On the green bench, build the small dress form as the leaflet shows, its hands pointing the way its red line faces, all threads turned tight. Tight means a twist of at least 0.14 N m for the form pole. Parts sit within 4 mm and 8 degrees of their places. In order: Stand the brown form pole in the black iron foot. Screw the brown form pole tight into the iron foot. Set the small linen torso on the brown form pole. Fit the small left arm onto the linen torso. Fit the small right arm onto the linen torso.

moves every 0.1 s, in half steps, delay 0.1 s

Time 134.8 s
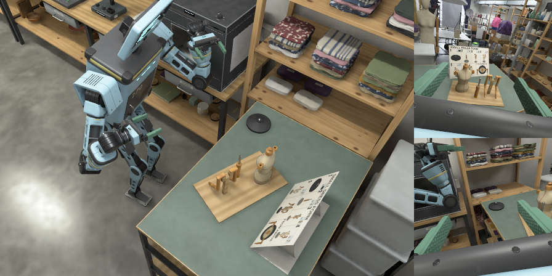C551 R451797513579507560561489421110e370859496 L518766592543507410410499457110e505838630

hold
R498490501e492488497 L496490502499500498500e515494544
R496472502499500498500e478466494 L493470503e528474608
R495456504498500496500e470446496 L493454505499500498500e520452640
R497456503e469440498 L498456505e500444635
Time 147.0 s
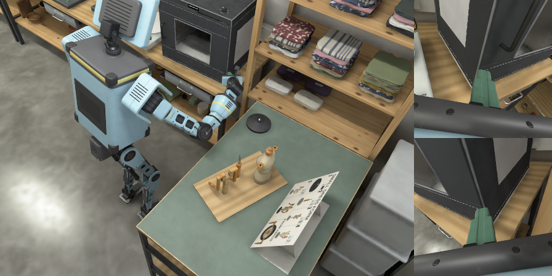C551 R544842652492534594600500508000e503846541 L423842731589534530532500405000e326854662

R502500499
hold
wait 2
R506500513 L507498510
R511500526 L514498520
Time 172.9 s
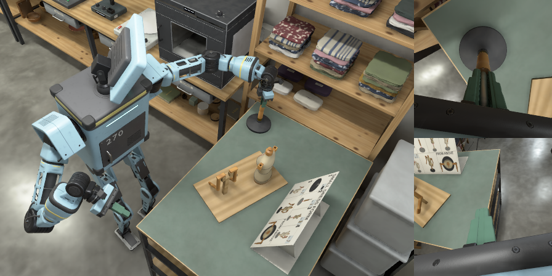C551 R435809406578558475470500405000e342835410 L588844587500600500511500401011e515791613

L500500502500604498500
L500500502500604498500
L500500502500606500500
L500500502500604500500
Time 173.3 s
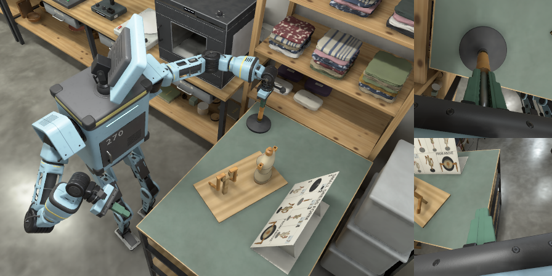C551 R436809406578558475470500405000e342835410 L588845587500600500437500423011e515791613

L500500502500604498500
L500500502500604500500
L502500502502604500500
L500500502500604498500e499492504
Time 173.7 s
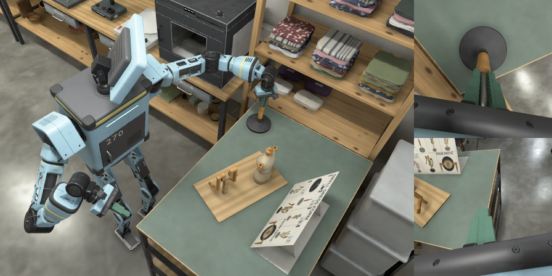C551 R436809406578558475470500405000e342834410 L588845587500600500400500491011e515792613

L500500502500604498500
L502500502502604500500
L502500502502604500500
L502500502500606498500
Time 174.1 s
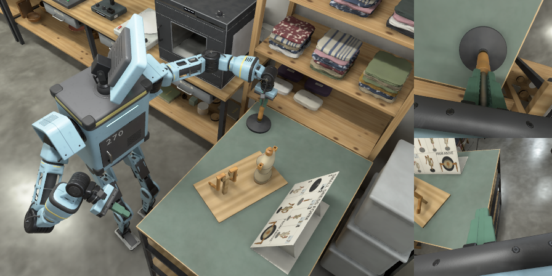C551 R435809406578558475470500405000e342835410 L588845587500600500423500564011e515791613

L502500502502606498500
L502500502502606498500
L502500502500598500500
L502500502500560498500
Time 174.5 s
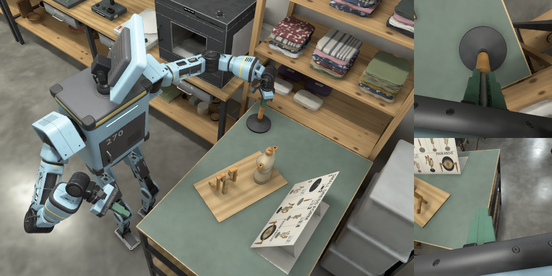C551 R435809406578558475470500405000e342835410 L588845587500600500493500600011e515791613

hold
hold
hold
L502500500500500500528
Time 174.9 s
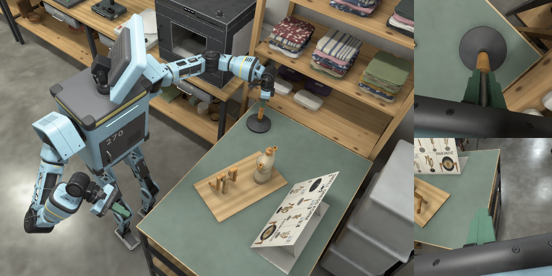C551 R435809406578558475470500405000e342835410 L588845587500600500520500598011e515791613

hold
hold
L500500500
L500502500500474500500
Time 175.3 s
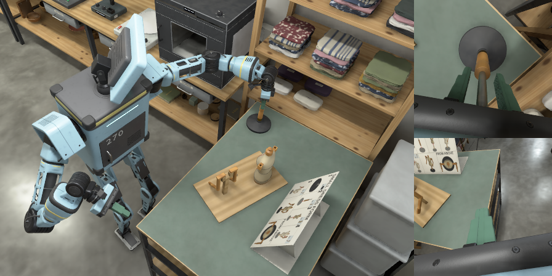C551 R436809406578558475470500405000e342835410 L588845588500600500520500598039e515791613

L500502500500430500500
L500502500500400500500
L500502500500392500500
L500502498500390500500
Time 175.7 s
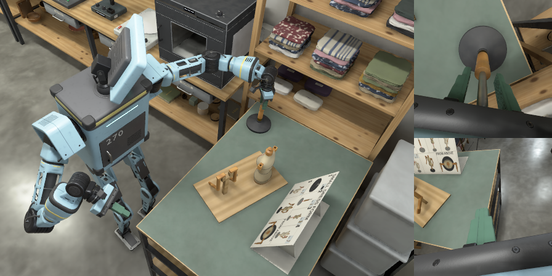C551 R435809406578558475470500405000e342835410 L588845588500600500476500597039e515791613

L500502498500390500500
L500502500500390500500
L500502500500392500500e498494502
L500502500500392500500
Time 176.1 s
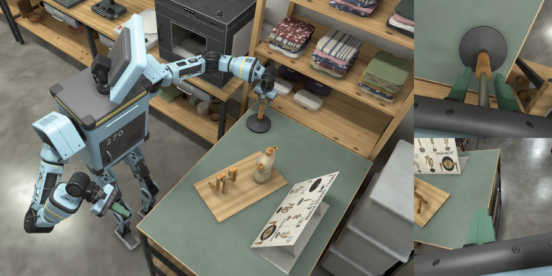C551 R435809406578558475470500405000e342835410 L588846588500600500412500547039e515792613

L500502500500390498500
L500504500500390500500
L500502500498390500500
L500502500500390500500
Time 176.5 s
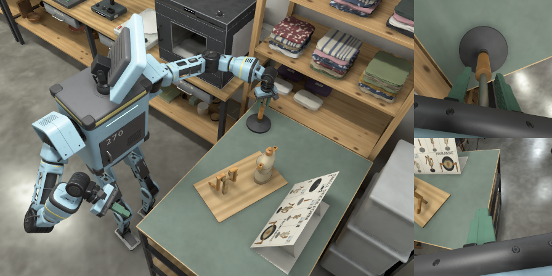C551 R435809406578558475470500405000e342834410 L588846587500600500403500477039e515791613

L500502500500390500500
L500502498500390500500
L500502500500390500500
L500502500500390500500
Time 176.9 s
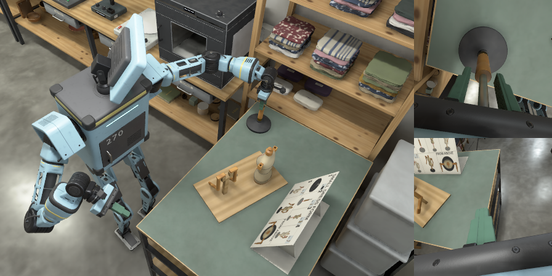C551 R435809406578558475470500405000e342834410 L588847587500600500461500408039e515792613

L500502500500390500500
L500502500500390500500
L500504500500390500500
L500502498500390500500e500494500
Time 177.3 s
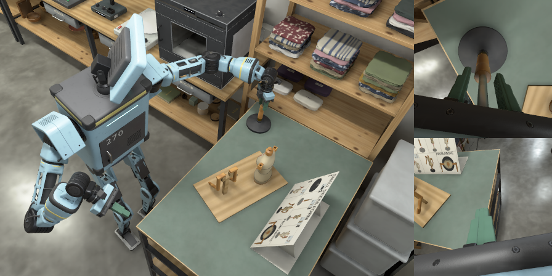C551 R435809406578558475470500405000e342834410 L588847587500600500542500409039e515792613

L500502498500392500500
L500502500500392500500
L500502502500392500500
L500502500500390500500
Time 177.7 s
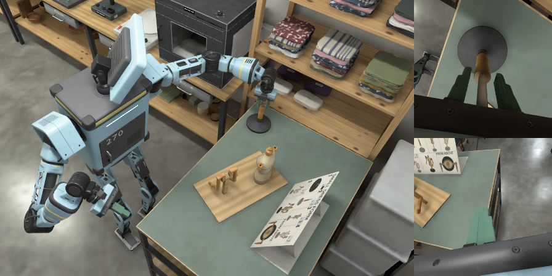C551 R435809406578558475470500405000e342834410 L588848587500600500595500469039e515792613

L500502500500390500500
L500502500500390500500
L500502500498390500500
L500502500498416500500
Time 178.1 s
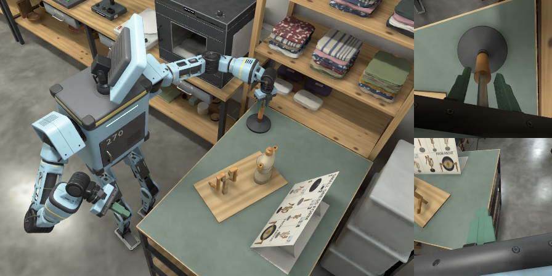C551 R435809406578558475470500405000e342834410 L588848587501600500587499550039e515792613

L500502500500460500500
hold
hold
hold
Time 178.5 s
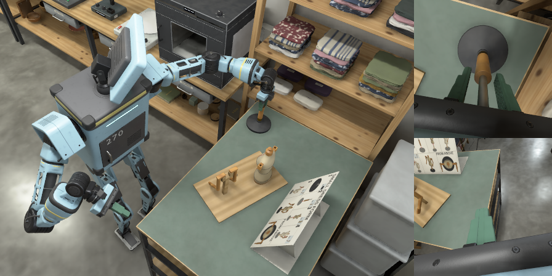C551 R435809406578558475470500405000e342834410 L588848587501600500561500579039e515793613

L500500500500500500461
hold
hold
hold
hold
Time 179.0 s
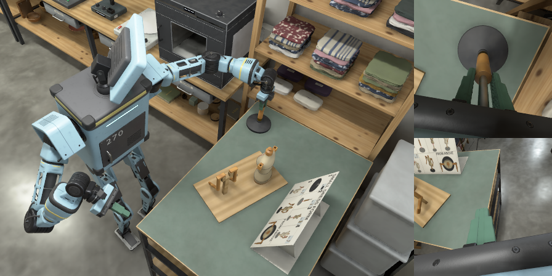C551 R435809406578558475470500405000e342834410 L588848587501600500561500579026e515793613

hold
L500500500500526500500
L500500500500570500500
L500500500500600500500
L500500500500610500500
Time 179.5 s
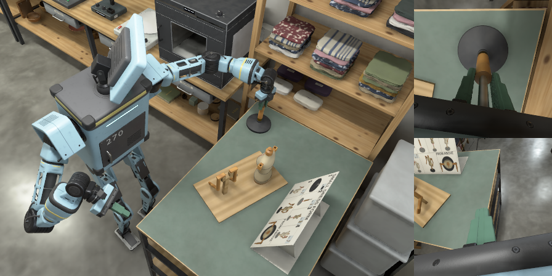C551 R435809406578558475470500405000e342834410 L588848587501600500584500554026e515793613

L502500500500610500500
L502500500500610500500
L502500500500610500500
L502500500502610500500e498492500
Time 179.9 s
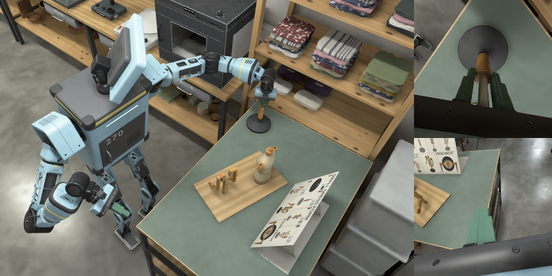C551 R435809406578557475470500405000e342835410 L588848587500600499597500474026e515793613

L502500500502610498500
L504500501500610500500
L504500501500612500500
L504500501500610498500
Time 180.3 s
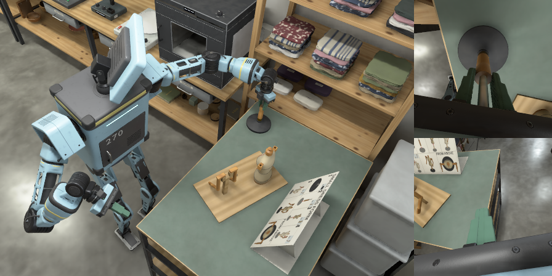C551 R435809406578557475470500405000e342834410 L587848587500600500546500411026e515792613

L504500501500610498500
L504500499500610498500
L504500499500610498500
L504500499500610498500
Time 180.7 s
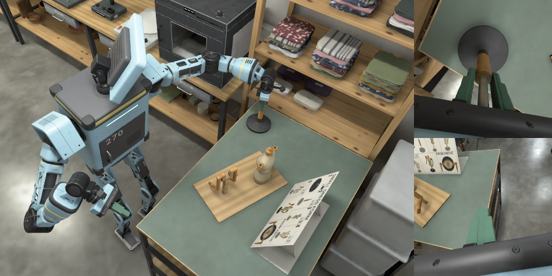C551 R435808406578557475470500405000e342834410 L587849587500600500465500406026e515792613

L504500499500612498500
L505500497498610498500
L505500497498610498500
L503500496500610500500
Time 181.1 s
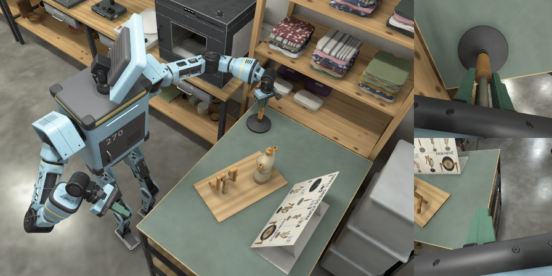C551 R435808406578557475470500405000e342834410 L588849588500600500407500463026e515792613

L503500496500610500500
L503500496498610500500
L503500496498610500500
L501500496500610500500
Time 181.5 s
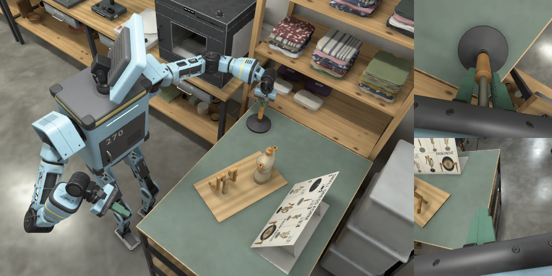C551 R435808406578557475470500405000e342834410 L588849588500600500410500544026e515793613

L501500496500608500500e498492502
L501500496500610500500
L500500498500612500500
L500500498500610500500
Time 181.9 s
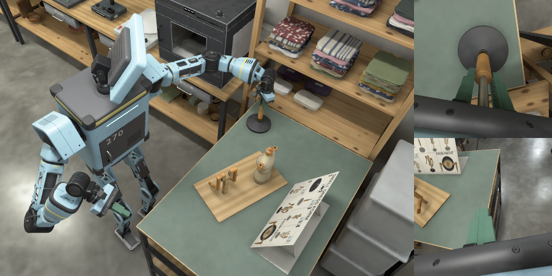C551 R435809406578558475470500405000e342835410 L588849587500600500472500596026e515792613

L500500498500584500500
L500500498500540500500
hold
hold
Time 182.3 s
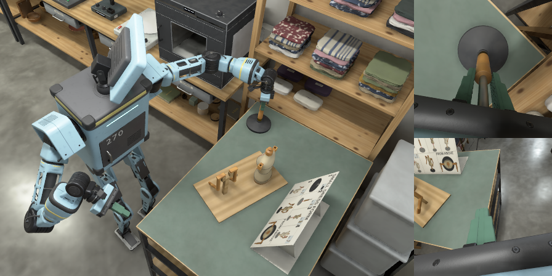C551 R435808406578558475470500405000e342834410 L588849587500600500521500598026e515792613

L500500500500500500513
hold
hold
hold
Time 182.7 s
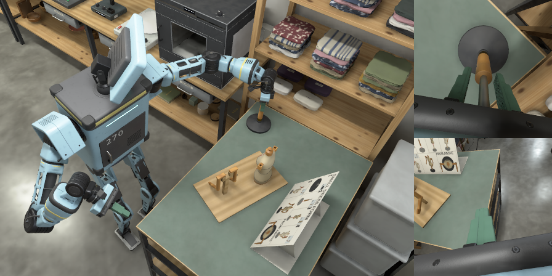C551 R435809406578558475470500405000e342834410 L588849587500600500521500598039e515792613

L500500500500492500500
L500500500500454500500
L500500500500412500500
L500500500500394500500
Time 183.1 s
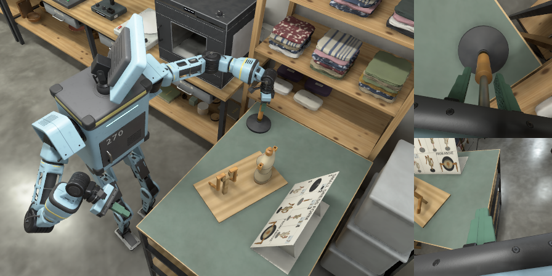C551 R435809406578558475470500405000e342834410 L588849587500600500497500600039e515792613

L500500500500392500500
L500500500500390500500
L500500500498392500500
L500500500498390500500
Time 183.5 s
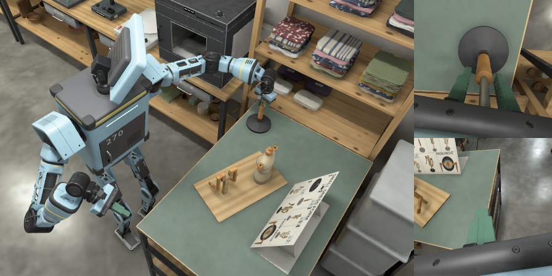C551 R435809406578558475470500405000e342834410 L588849587500600500424500566039e515792612

L500500500500390500500
L500500500500388500500
L500500500500390500500
L500500500500390500500e500494500
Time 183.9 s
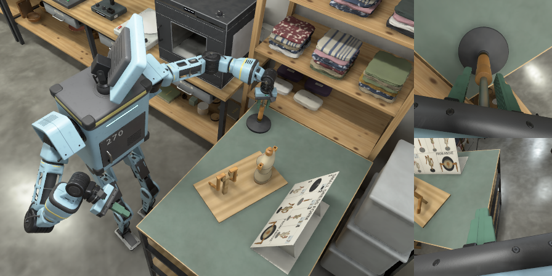C551 R435809406578558475470500405000e342834410 L588849587500600500401500488039e515793613

L500500500500392500500
L500498500500390500500
L500502500500390500500
L500500500500390500500
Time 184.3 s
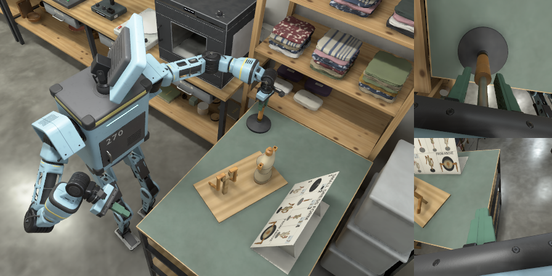C551 R435809406578558475470500405000e342834411 L588849587500600500442500419039e515792612

L500500500500390500500
L500500500500390500500
L500500500500390500500
L500500500500390500500
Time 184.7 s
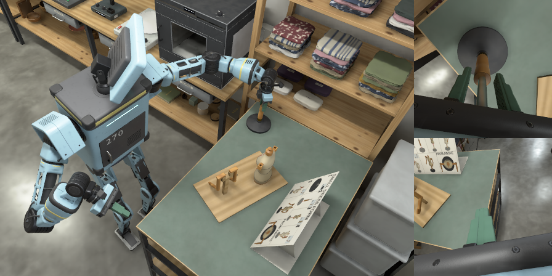C551 R435809406578558475470500405000e342834411 L588849587500600500522500402039e515792612

L500500500500390500500
L500500500500392500500
L500500500500390500500
L500500500500390500500
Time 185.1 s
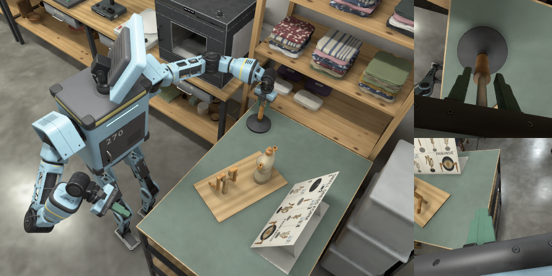C551 R435809406578558475470500405000e342834411 L588849587500600500587500450039e515793612

L500500500500392500500e500494502
L500500500500390500500
L500500500500390500500
L500500500500390500500
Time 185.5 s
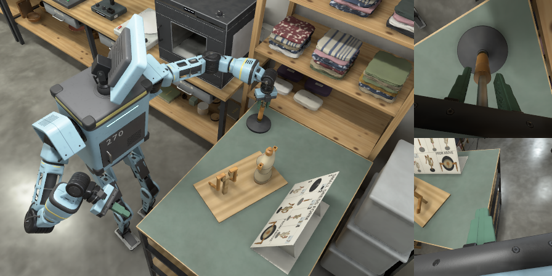C551 R435809406578558475470500405000e342835410 L588849587500600500595500531039e515792613

L500500500500398500500
L500500500500436500500
L500500500500478500500
hold
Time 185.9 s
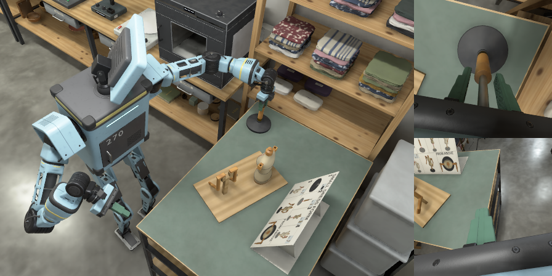C551 R435809406578558475470500405000e342835410 L588849587500600500562500579039e515793612

L500500500498500500500
hold
L500500500500500500500
L500500500500500500461
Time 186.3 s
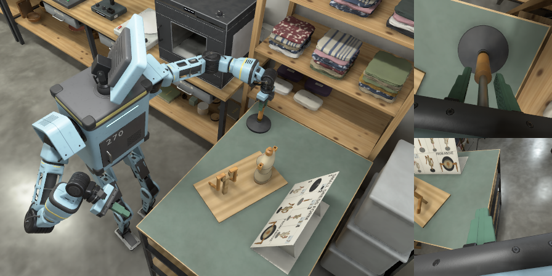C551 R435809406578558475470500405000e342835410 L588849587500600499561500579039e515792613

hold
hold
hold
L500500500500508500500
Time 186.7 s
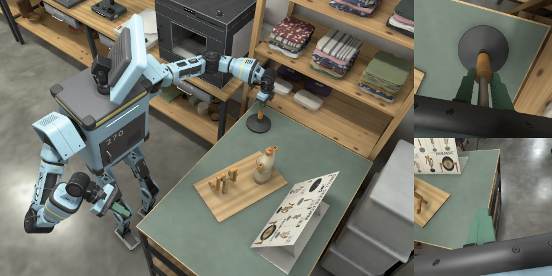C551 R435809406578558475470500405000e342835410 L588849587500600499561500579026e515793613

L500500500502546500500
L500500500502588500500
L500500502500606500500
L500500502500608498500
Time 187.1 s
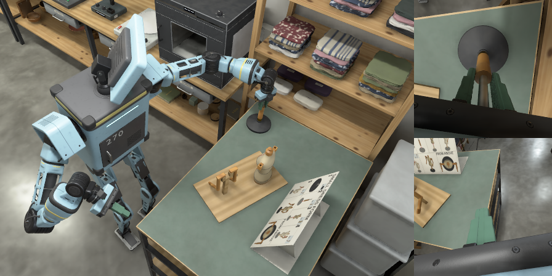C551 R435809406578558475470500405000e342835410 L588849587500600500589500545026e515793612

L502500502500610498500
L502500502500610498500
L502500502500610498500
L504500503500610498500
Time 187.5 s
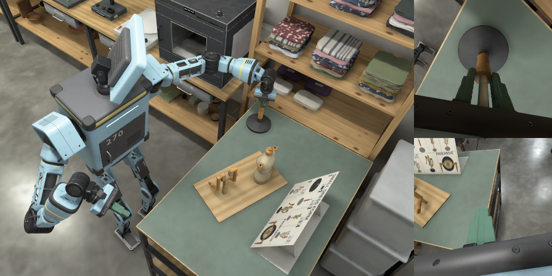C551 R435809406578557475470500405000e342835410 L588849587500600499594500465026e515793613

L504500501500610498500
L504500501500610498500e500492500
L504500501500610498500
L506500501500610498500
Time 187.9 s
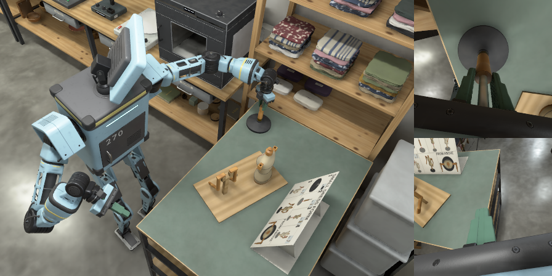C551 R435808406578557475470500405000e342835410 L587849587500600500537500407026e515792613

L506500501500610498500
L506500499500610498500
L506500499500610498500
L504500499498612498500
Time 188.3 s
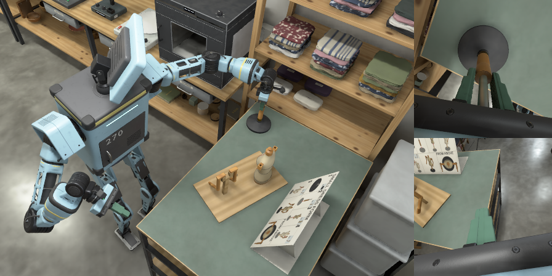C551 R435808406578557475470500405000e342834410 L587849588500600500456500410026e515792613

L505500497498610498500
L505500497500610500500
L505500497500610500500
L503500496498610500500
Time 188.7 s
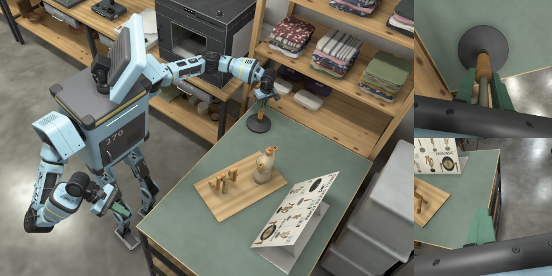C551 R435808406578557475470500405000e342834410 L588849588500600500404500473026e515792613

L503500496498608500500
L503500496498610500500
L501500496500610500500
L501500496500610500500
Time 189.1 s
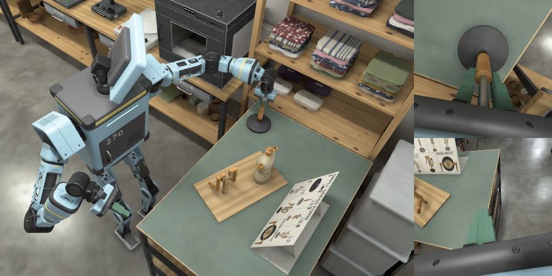C551 R435808406578557475470500405000e342834410 L588849588500600500415500553026e515793613

L501500496500608500500
L501500496500610500500e500492500
L500500498500612500500
L498500498500604500500
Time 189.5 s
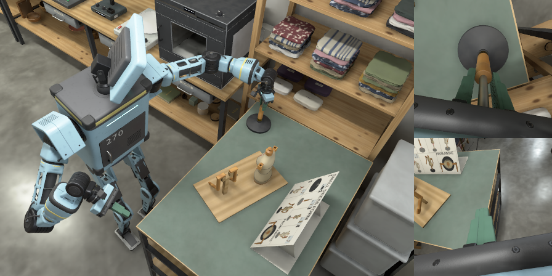C551 R435809406578558475470500405000e342834410 L588849587501600500481500598026e515792613

L498500498500564500500
hold
L500500500500504500500
hold
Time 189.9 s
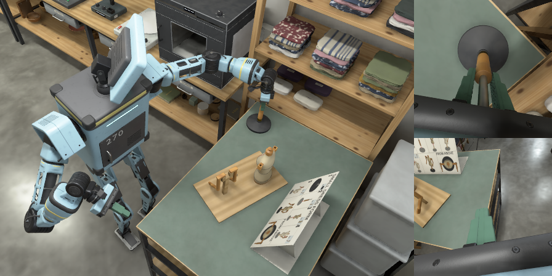C551 R435808406578558475470500405000e342834410 L588849587501600500520500598026e515792613

hold
L500500500500500500513
hold
hold
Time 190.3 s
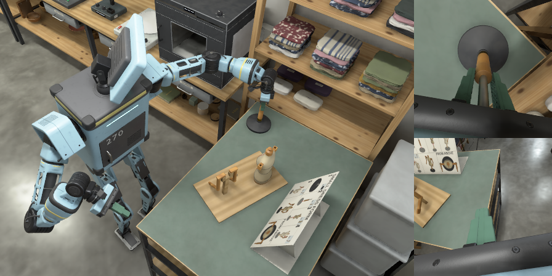C551 R435809406578558475470500405000e342834410 L588849587501600500521500598034e515792613

hold
L500500500500492500500
L500500500500452500500
L500500500500412500500
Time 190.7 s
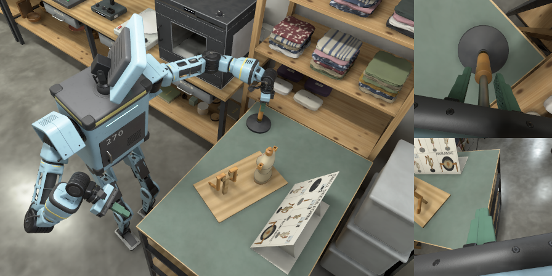C551 R435809406578558475470500405000e342834410 L588849587501600500513500599039e515792613

L500500500500396500500
L500500500500390500500
L500500500498390500500
L500500500498390500500
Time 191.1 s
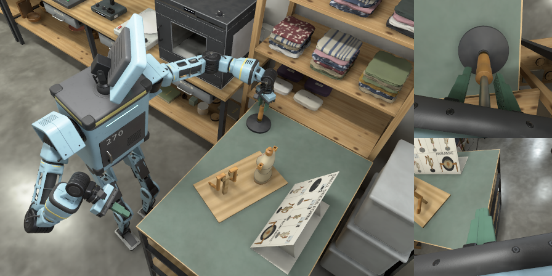C551 R435809406578558475470500405000e342834410 L588849587500600500439500579039e515792612

L500500500500392500500
L500500500500390500500
L500500500500390500500
L500500500500390500500
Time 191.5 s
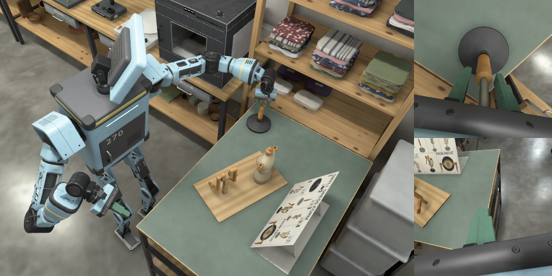C551 R435809406578558475470500405000e342834410 L588849587501600500400501508039e515792613

L500500500500390500500
L500500500500392500500
L500498500498390500500
L500500500498390500500e500492502
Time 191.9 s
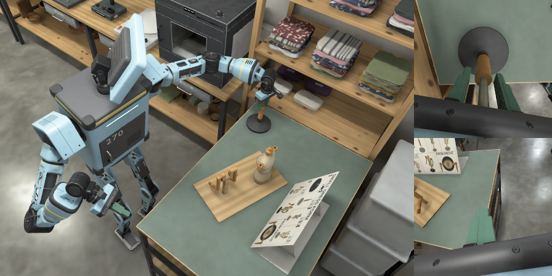C551 R435809406578558475470500405000e342834410 L588849587500600500427500432039e515793612

L500500500500390500500
L500498500500392500500
L498500500500392500500
L500500500500390500500
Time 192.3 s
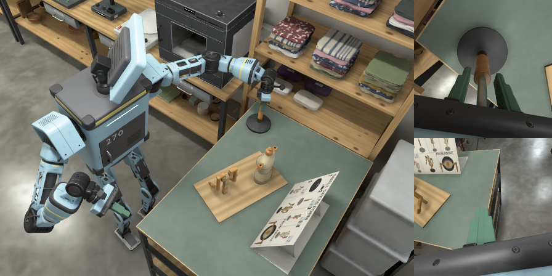C551 R435809406578558475470500405000e342834411 L588849587501600499501499400039e515792613

L500500500500388500500
L500500500500390500500
L500500500500390500500
L500500500500392500500
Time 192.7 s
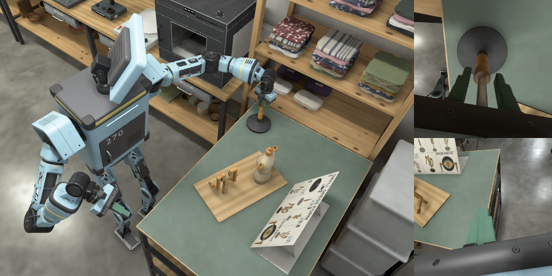C551 R435809406578558475470500405000e342834411 L588849587501600500575499434039e515792613

L500500500500390500500
L500500500498390500500
L500500500498390500500
L500500500500392502500
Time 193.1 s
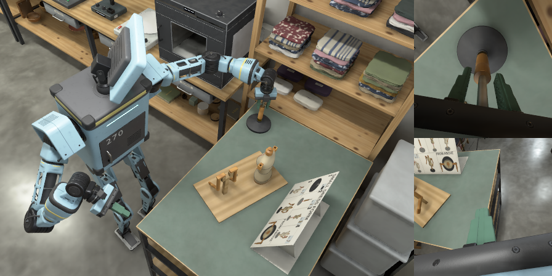C551 R435809406578558475470500405000e342834411 L588849587501600500599499512039e515793613

L500500500500392502500
L500500500500398500500
L500500500500436500500
L500500500500478500500
